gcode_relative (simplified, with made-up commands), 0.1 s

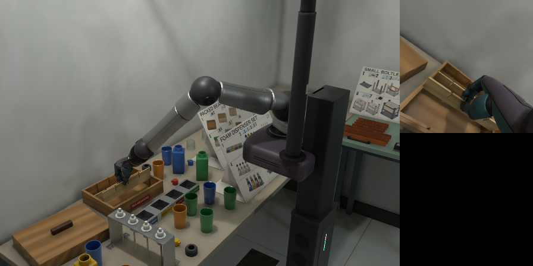R 561 399 102, 10 -3 -99, 100 0 10, 0, tips 15 40 124, 24 53 125, 6 54 125, -10 43 56, -21 40 52. Base. Camera -638 1313 1026, 59 -68 -43, -76 -65 0

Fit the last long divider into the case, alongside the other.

G91 G1 X-0.2 Y-0.7 Z-5.7 A-0.3 B-0.4 C0.0 S0.0
